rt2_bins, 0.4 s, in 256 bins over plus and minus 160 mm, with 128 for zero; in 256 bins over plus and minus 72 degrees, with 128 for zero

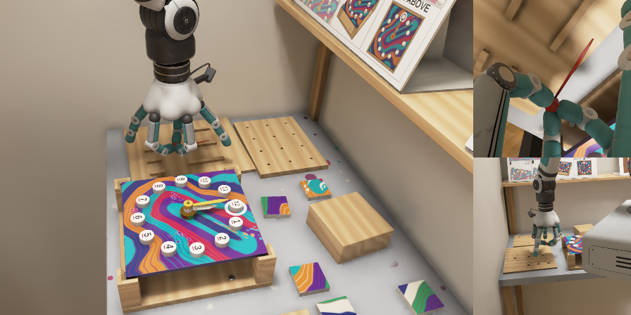R 496 -197 67, 1 1 -100, -94 -34 -1, 9, tips 0 -12 132, 95 -31 143, 7 10 131, -8 11 131, -91 -29 145. Base. Camera -54 -497 510, 77 25 -59, 35 -94 5

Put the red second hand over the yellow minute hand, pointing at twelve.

0 64 85 145 128 129 115 255 128 128 128 125 129 130 128 128 128 128 128 128 129 128 128 128 128 128
